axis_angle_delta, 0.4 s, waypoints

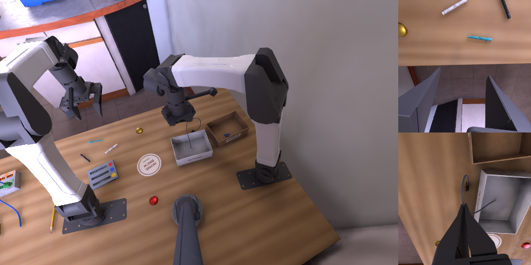R 309 -75 95, 0 -2 -100, -94 -34 0, 3. L 396 296 111, 0 -1 -100, 4 100 -1, 75. Camera -92 -16 632, 52 -12 -84, -23 -97 0

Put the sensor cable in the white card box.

right position: -0.1 -0.1 0.5; rotation: -0.76 0.66 0.00 0.4; gripper: 0.0
left position: 0.0 0.0 0.0
